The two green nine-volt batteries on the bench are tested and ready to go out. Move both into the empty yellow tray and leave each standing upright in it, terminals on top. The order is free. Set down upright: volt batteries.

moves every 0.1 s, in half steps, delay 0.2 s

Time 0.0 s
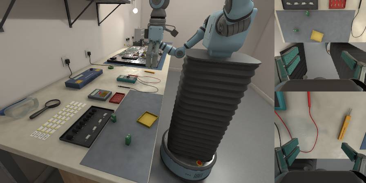C529 R539593541500600500526500597120e594554526 L522539391500600500526500597120e571451372

hold
L498498498
L492496488499498504500
L482492471500494510500
L470486450499488516500
L462482428498484520500
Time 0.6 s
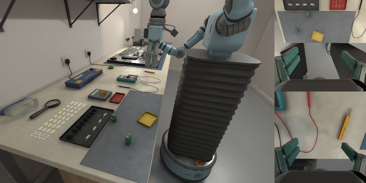C529 R538593541500600500526500597120e594554526 L521538389498600500525501597120e571451371

L456482409496478526500
L452486389498470530500
L455496376496462530500
L460510364495454532500
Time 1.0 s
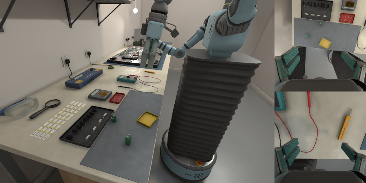C529 R538593541500600500526500597120e594554526 L513535372482598499511503599120e578459359

L468528366496448530500
L475552370497442524500
L484576386500438518500e502638482
L490596412501438515500
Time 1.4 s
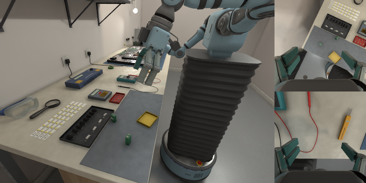C529 R539593541500600500526500597120e594554526 L505538344463593490476501597120e585481345

L491610445503440507500
L492616478502442500500
L489618512503448497500
L488606536501456494500
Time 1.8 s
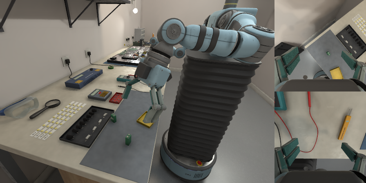C529 R539593541500600500526500597120e594554526 L503560327465591478437494577120e584510345

L488594557502462492500
L488574565502470492500
L488554565499478494500
L489540559499484494500
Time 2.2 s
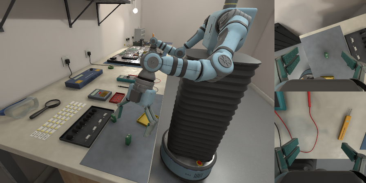C529 R538593541500600500526500597120e594554526 L500582335477593472416496554120e574532359

L493526543499490496500
L496514526
L498504510500498500500
hold
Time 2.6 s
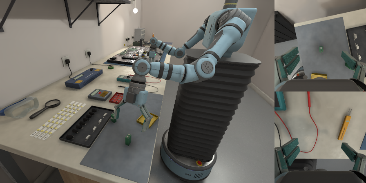C529 R538593541500600500526500597120e594554526 L498590346484594469411500545120e567540371

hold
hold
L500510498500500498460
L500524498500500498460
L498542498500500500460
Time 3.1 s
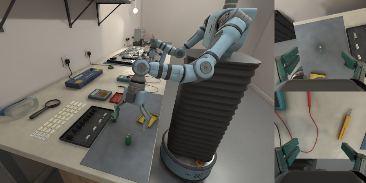C529 R538593541500600500526500597120e594554526 L498590347484594469410500544120e566540372

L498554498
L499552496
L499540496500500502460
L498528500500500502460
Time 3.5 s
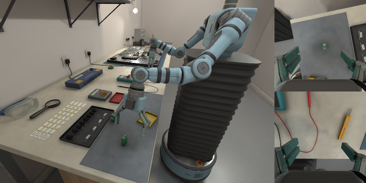C529 R538593541500600500526500597120e594554526 L498600346486594470410501544103e565541376

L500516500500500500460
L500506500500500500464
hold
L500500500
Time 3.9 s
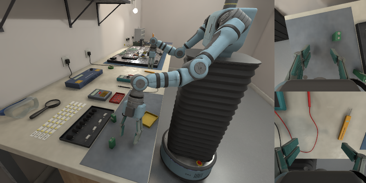C529 R538593541500600500526500597120e594554526 L498606345486594470410500544053e564541378

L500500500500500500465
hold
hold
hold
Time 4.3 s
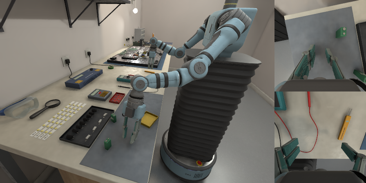C529 R538593541500600500526500597120e594554526 L498606345485594470410500544027e563541378

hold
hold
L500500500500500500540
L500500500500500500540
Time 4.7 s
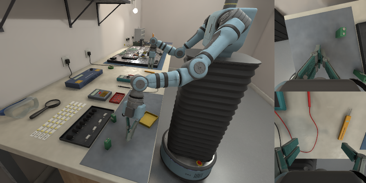C529 R538593541500600500526500597120e594554526 L498606345485594470410500544000e563541378

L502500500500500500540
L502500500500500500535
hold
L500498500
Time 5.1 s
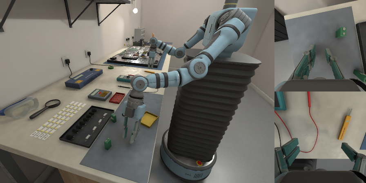C529 R538593541500600500526500597120e594554526 L498606345486594470410500544047e564542378

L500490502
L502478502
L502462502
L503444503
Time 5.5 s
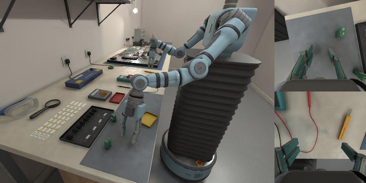C529 R538593541500600500526500597120e594554526 L498604346485594470410500544047e564542377

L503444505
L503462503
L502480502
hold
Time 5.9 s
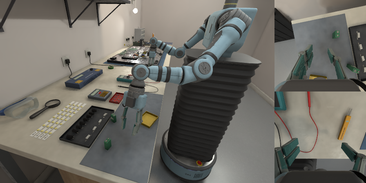C529 R539593541500600500526500597120e594554526 L498593347485594470410500544047e566541373

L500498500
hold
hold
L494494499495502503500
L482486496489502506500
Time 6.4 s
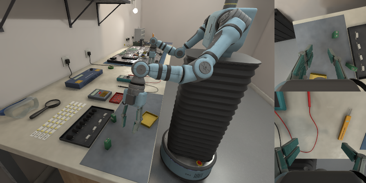C529 R538593541500600500526500597120e594554526 L498592347485594470410500544047e566540373

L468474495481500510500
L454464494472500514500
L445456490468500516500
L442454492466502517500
